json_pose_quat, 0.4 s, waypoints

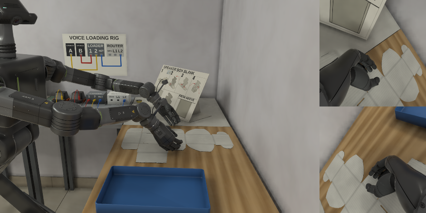R 700 96 55, 42 76 -50, 54 -65 -53, 22, tips 15 28 124, 21 66 126, 4 65 125, -12 66 122, -28 68 109. L 677 326 57, 57 -65 -50, -39 -75 53, 22, tips 15 -28 124, 21 -66 126, 4 -65 125, -12 -66 122, -28 -68 109. Base. Camera 769 -998 555, -13 94 -31, 99 14 0
{"right": {"position": [0.700, 0.096, 0.055], "rotation": [0.379, -0.849, -0.174, -0.326], "gripper": 0.022, "thumb": [0.015, 0.028, 0.124], "index": [0.021, 0.066, 0.126], "middle": [0.004, 0.065, 0.125], "ring": [-0.012, 0.066, 0.122], "little": [-0.028, 0.068, 0.109]}, "left": {"position": [0.677, 0.326, 0.057], "rotation": [0.345, 0.862, -0.082, 0.362], "gripper": 0.022, "thumb": [0.015, -0.028, 0.124], "index": [0.021, -0.066, 0.126], "middle": [0.004, -0.065, 0.125], "ring": [-0.012, -0.066, 0.122], "little": [-0.028, -0.068, 0.109]}, "base": [0.000, 0.000, 0.000]}

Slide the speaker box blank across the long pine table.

{"right": {"position": [0.700, 0.096, 0.045], "rotation": [0.378, -0.849, -0.174, -0.325], "index": [0.021, 0.066, 0.125], "middle": [0.004, 0.064, 0.125]}, "left": {"position": [0.677, 0.325, 0.045], "rotation": [0.343, 0.863, -0.087, 0.360], "index": [0.021, -0.065, 0.125]}}
